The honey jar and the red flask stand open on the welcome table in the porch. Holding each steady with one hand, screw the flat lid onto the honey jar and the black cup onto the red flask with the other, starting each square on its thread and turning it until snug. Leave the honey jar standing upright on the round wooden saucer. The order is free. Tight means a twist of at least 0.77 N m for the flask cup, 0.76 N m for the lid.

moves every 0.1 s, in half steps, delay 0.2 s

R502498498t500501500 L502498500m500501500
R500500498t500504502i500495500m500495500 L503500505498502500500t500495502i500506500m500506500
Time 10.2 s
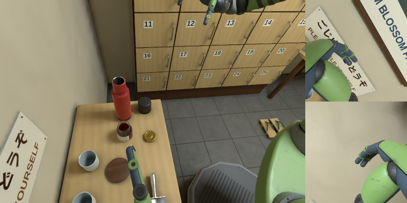C552 R551569424431522431428469562118t515472641i523610644m506610644e667522389 L487570264435511576574482565118t515527641i523390644m506390644e611505209

R497502497t500505502 L506502517494506501500t500489502i500512500m500512500
R493508495502500498500t500508501i500495500m500495500 L511506539486512503500t500494502i500504501m500502500
R486512493503500495500t500505501i500495500m500495500 L517508564479520505500t500482504i499512501m500507500
R479518490503498495500i500499500m500499500 L525512591471526507500t500498500i500503500m500503500
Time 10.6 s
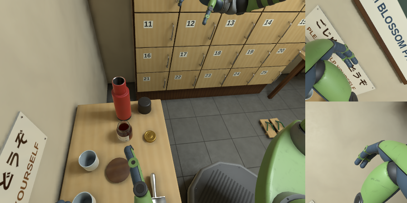C552 R551569424431522431428469562114t515477643i523606644m506606644e666522389 L488571266437512577575484564106t515519643i523399644m506398644e611505209

R473522490503498493500t500501500i500497500m500497500 L529516610464532506500t500489502i500507500m500506500
R471524488505498493500t500501500 L533518624461536507500t500507497i501497499m500501500
R471524488505498493500 L532520628459538507500t500499500i500503500m500503500
R470524486505498493500m500499500 L532520628459538507500t500506498i500497499m500499500
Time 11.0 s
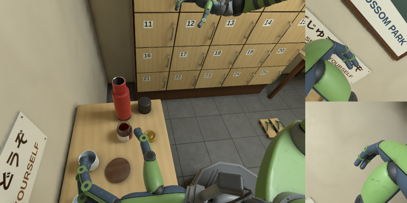C552 R547573422432525431426471561105t515482643i523602644m506602644e664523390 L492574282449525582584497554091t515510645i523405645m506403644e608505210

R471524488505498493500 L532518630459538509500
R470524486505500493500 L532518632459538509500
R471524488505500493500 L534518632459538509500t500501499
R470524486505500493500 L534518632459538507500
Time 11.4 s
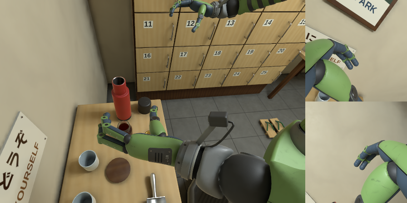C552 R541578420435530431424473560104t515482643i523601644m506601644e660525390 L499579305466544583594513532100t515517643i523402644m506402644e600505213

R470526486505498493500 L534518632459538507500
R470526486505498493500 L533518634459538507500t500500498
R469526489505498493500 L533518636459538507500
R469524489503498493500 L533518636459538509500t500499500
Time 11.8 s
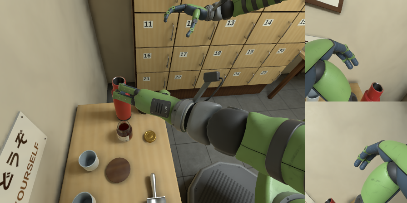C552 R537582419436534431423474559104t515482643i523601644m506601644e656527391 L504583325480560577597521509101t515517643i523402644m506402644e588507217

R471526488502498491500 L535520636457538510500
R471524488505498493500 L532528628457538510500e419532586
R471524488505498493500 L527538619459538507500
R471524488505500493500 L515558599461538507500
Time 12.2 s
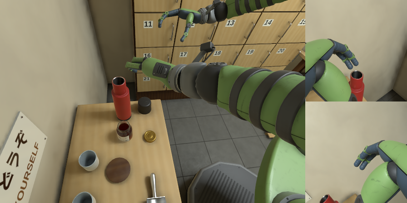C552 R530588417439539431421477557104t515482643i523601644m506601644e651529391 L511588351493579561594525478100t515516643i523402644m506402644e572511227

R470524486505500493500 L502578582461536509500
R470526486505500493500 L488600562461536509500
R470526486505498493500 L478616548461534509500
R468526487505498493500 L474624539463534509500
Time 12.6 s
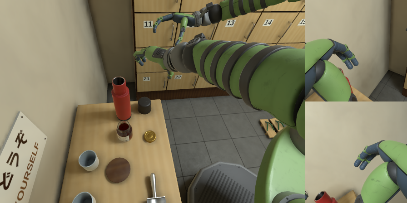C552 R525593415441543432420479556104t515482643i523601644m506601644e646532390 L514599367501592540586520452100t515516643i523402644m506402644e560518243

R468526487505498493500 L474628537463534509500
R470524486505498493500 L475626534465534508500
R470524486503498493500 L477624534467530508500
R471524488505498493500 L482616527473526506500
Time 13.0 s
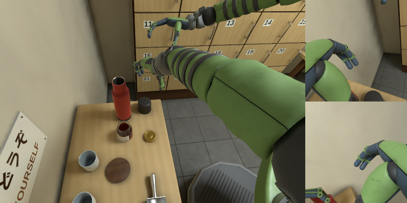C552 R519598413444548432418482554104t515482643i523601644m506601644e641534390 L509622373502598518573510432100t515516643i523402644m506402644e547530257

R473524488505500493500 L486606520481518504500
R475518489503500493500 L492586510488512503500
R481514488503500495500 L497566503
R488510492 L500540502
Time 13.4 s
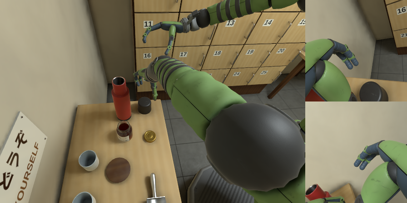C552 R514603411447551433417484553104t515482643i523601644m506601644e636537389 L506642377501600502562501421100t515516643i523402644m506402644e539544269

L502520500
hold
hold
hold
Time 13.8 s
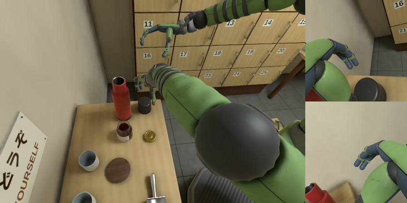C552 R512605410448553433417485553104t515482643i523601644m506601644e634539388 L506649378500600500561500420100t515516643i523402644m506402644e537549273

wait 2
R502496498 L502496498
R503496497
hold
L502496498
R502498498
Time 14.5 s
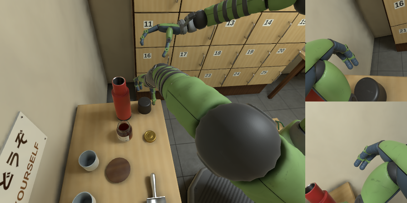C552 R512604410448553433417485553104t515482643i523601644m506601644e634539388 L506649378500600500561500420100t515516643i523402644m506402644e537549273

hold
Li500501500m500501500
L502502498t500498502i500504500m500504500
L502510498t500497501i500501500m501500500
L499522496t500489504i500507501m500502500
L495534497t500500501i500504500m500503500
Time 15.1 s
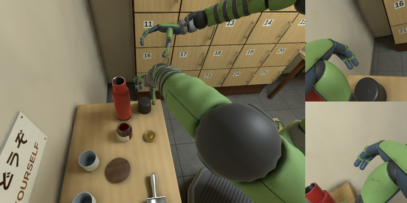C552 R512604410448553433417485553104t515482643i523601644m506601644e634539388 L506649377500600500561500420098t515516643i523403643m506403644e537549272

L495544497498500502500t500499498
L493550497t500494502i500505500m500503500
L495548497t500478502i499513499m500506499
L497542497500500500500t500498500i500501500m500501500
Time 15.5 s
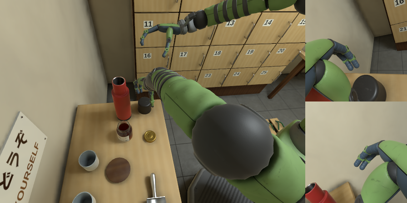C552 R512604410448553433417485553104t515482643i523601644m506601644e634539388 L505654377500600500561500420092t515514646i523408644m506406644e536551274

L499532496t500507495i500493500
L502524498t500511495i501490500
L502514498i500496500m500499500
Lt500501499m500499500
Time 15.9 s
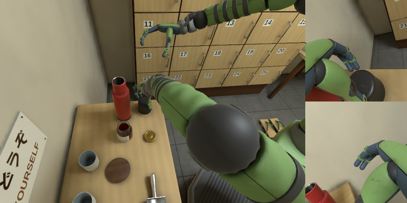C552 R512604410448553433417485553104t515482643i523601644m506601644e634539388 L504662377500600499560500420082t515506645i523411644m506409644e535555276

hold
Lt500495501i500504500m500504500
Lt500490502i500509500m500509500
Lt500488503i500512500m500512500
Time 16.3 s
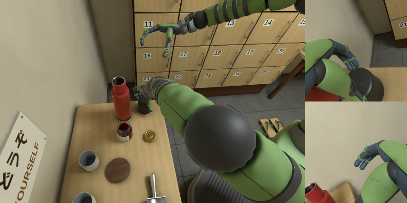C552 R512604410448553433417485553104t515482643i523601644m506601644e634539388 L504664377500600499561500420088t515511643i523407644m506408644e535555277

Lt500488502i501500500m500499500
Lt500492502i500505500m500502499
Lt501478504i499516498m500508498
Lt501466504i498528496m500517497
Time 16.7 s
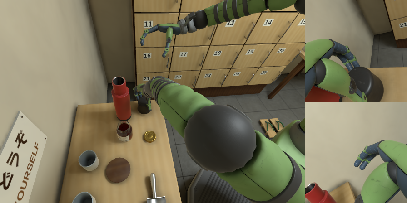C552 R512604410448553433417485553104t515482643i523601644m506601644e634539388 L504664377500600499561500420078t515503644i524410644m506411644e535555277

Lt501463504i498528495
Lt502462503i497529494m500518496
hold
Lt504464502i497530494
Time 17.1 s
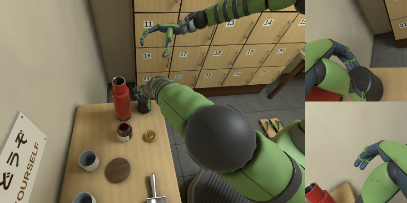C552 R512604410448553433417485553104t515482643i523601644m506601644e634539388 L504664377500600500561500420073t513500646i524412644m506412644e535555277

hold
hold
L502496500
L502488500
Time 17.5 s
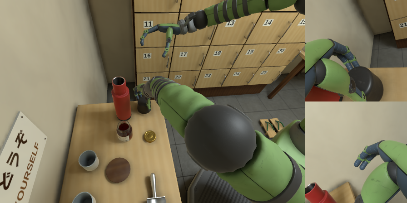C552 R512604410448553433417485553104t515482643i523601644m506601644e634539388 L504664377500600499561500420073t514500646i523412644m506412644e535555277

L504472499500498500500
L506452499500494500500
L514428497500484500500
L521408495500472500500
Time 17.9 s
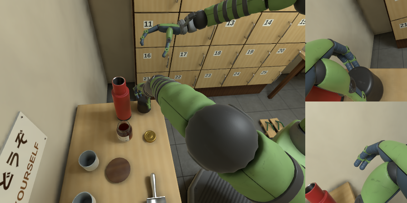C552 R512604410448553433417485553104t515482643i523601644m506601644e634539388 L504662377500600499561500421073t514500646i523412644m506412644e535555276

L532386495500456500500
L539372493500444500500
L544362494500436502500
L545360492498434500500
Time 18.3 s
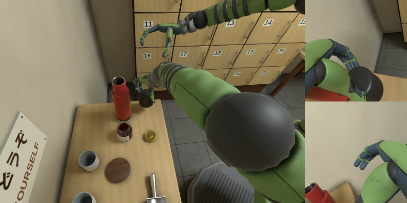C552 R512604410448553433417485553104t515482643i523601644m506601644e634539388 L508646376500600500575500433073t514500646i523412644m506412644e540546275

L547358491498432500500
L545358492498432500500
R496504491 L541360491500432500500
R489512480 L531368491498434500500
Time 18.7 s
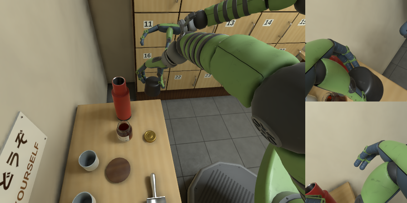C552 R512604410448553433417485553104t515482643i523601644m506601644e634539388 L514625375500600500593500463073t514500646i523412644m506412644e552533276

R474526459e473512488 L503386487498438500500t504465503i497529495m500517497
R462540441 L470408486498444500500
R447556420 L428436482500448500500
R438568408 L395456479500454500500
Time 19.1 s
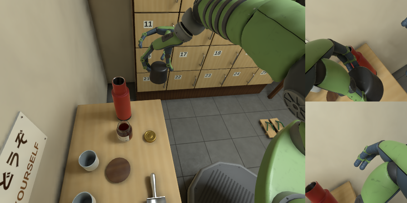C552 R510607406448553433417485553104t515482643i523601644m506601644e633539388 L519600374500600499600500506073t515500646i523412644m506413644e561528279

R432574401 L371474476498456500500
R432572403 L361480475498460500500
R439566411500500500500 L369490477500462500500t501465502
R447556422 L386496479500468502500
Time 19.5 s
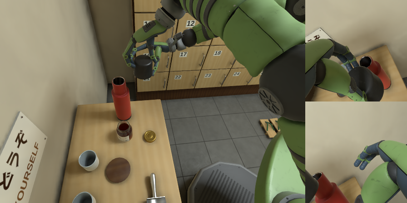C552 R498619391448553433417485553104t515482643i523601644m506601644e624544385 L500592370500600499594500534073t516500646i523412644m506413644e559534286

R459544436 L414508483500474502500
R471532455500500500500 L442518487500482502500
R484516473e476520485 L470524493
L489524496
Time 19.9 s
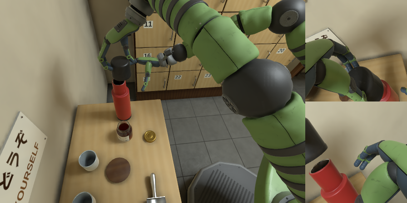C552 R489629378448553433416485553104t515482643i523601644m506601644e616552381 L481592367501600499586500551073t515500646i523412644m506413644e554548297

L500514498
Lt501465503i498529495
hold
hold
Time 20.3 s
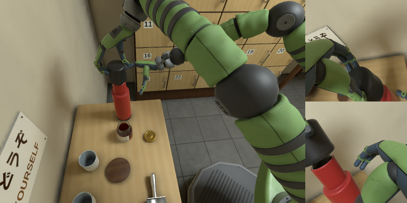C552 R487631376448553433416486553104t515482643i523601644m506601644e613554379 L478596367500600499585500553073t515500646i523412644m506413644e552553299

hold
hold
hold
R502498502
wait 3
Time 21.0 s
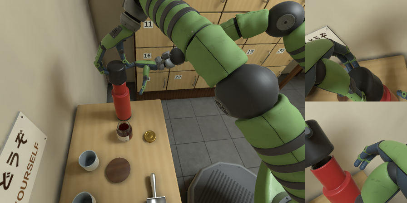C552 R487630376448553433416486553104t515482643i523601644m506601644e613554379 L478596367500600499585500553072t514500646i523413644m506413644e552552299

R498502492t500502500i500497500m500497500
R495508487t500503501m500499500
R486516475t500515503i500490501m500494500
R478522468t500502499i500498500m500497500
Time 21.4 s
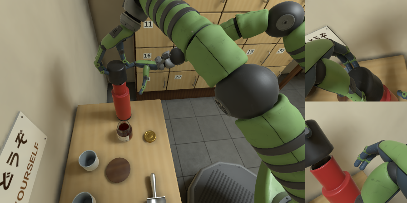C552 R487631376448553433416485553101t516483643i523599644m506599644e613554380 L478596367500600499585500553072t514500646i523413644m506413644e552552299

R472528457t500508501i500493500m500496500
R469530456t500494498i500503499m500501500 Lt503467502
R471530455i500503500m500501500
R475526463
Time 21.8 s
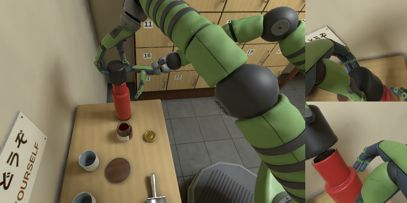C552 R483635371448553433416486553088t515491645i523592644m506595644e610557378 L478596367500600499585500553073t514500646i523413644m506413644e552552299

R481522471t500499499
R485514481
R493508487 Lm500515497
hold
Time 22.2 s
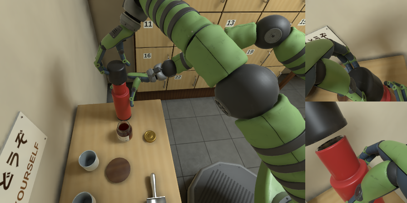C552 R478640365448553433416486553096t515485644i523596644m506596644e606562375 L478596367500600499585500553073t514502645i523413644m506413644e552552299

Rt500500498
Rt500501501i500498500m500497500
Rt500506502i500492500m500492500
Rt500512501i500489500m500488500
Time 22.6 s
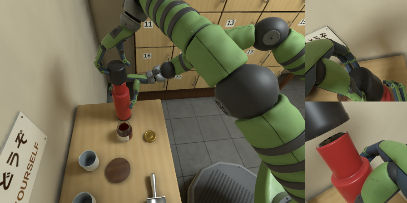C552 R478641364448553433416485553096t515485643i523596644m506596644e605563374 L478596367500600499585500553073t514502645i523413644m506413644e552552299

Ri500489500m500488500
Ri500488500m500493500
Rt500504498i500488500m500502500
Rt500503502i500496499m500497499
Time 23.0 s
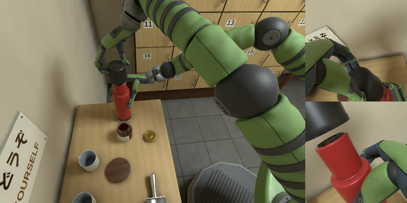C552 R477640364448553433416485553077t515493647i523584644m506585644e605563374 L478596367500600499585500553073t514502645i523413644m506413644e552552299

Rt501520507i498486497m500490498
Rt501534506i498476495m500484497
Rt501537503i498474494m500484496
Rm500484496
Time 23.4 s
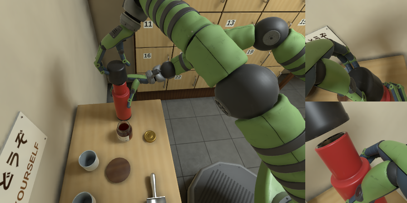C552 R477641364448553433416485553076t515494647i523583644m506585644e605563374 L478596367500600499585500553073t514502645i523413644m506413644e552552299

Rt502532502i497473494m500483496
R504500499t502531502
hold
hold
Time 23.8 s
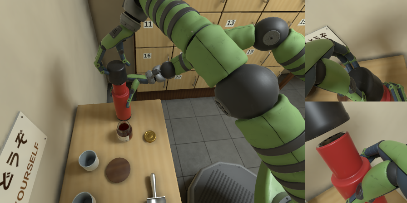C552 R477641364448553433416486553070t515499648i523583644m506586644e605563374 L478596367500600499585500553073t514502645i523413644m506413644e552552299

hold
R502500500 L504500499
L506502499
L506506499t503467503
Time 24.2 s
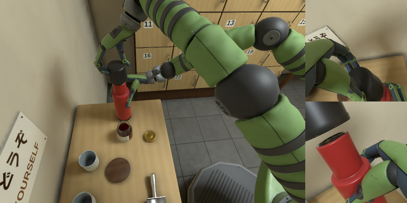C552 R478641363448553433416485553071t515498648i523583644m506586644e605563374 L478596367500600499585500553073t514502645i523413644m506413644e552552299

L505508497
L505510497
L505512497
L506512499
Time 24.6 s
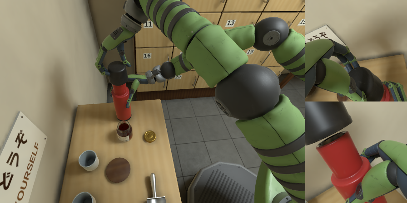C552 R477641363448553433416485553071t515498648i523583644m506585644e605563374 L479598367500600499585500553074t515502645i523413644m506413644e552552298

L504512499
L504512499
L502512498
L502514498
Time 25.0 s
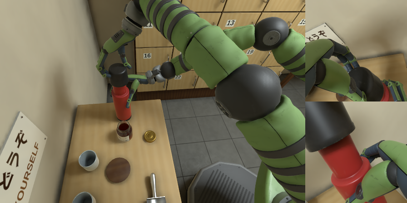C552 R477641363448553433416485553071t515498648i523583644m506585644e605563374 L479600367500600500585500553074t515502645i523413644m506413644e552551297

L502518500
R502498500 L502498500
hold
Lt501467503m501514498
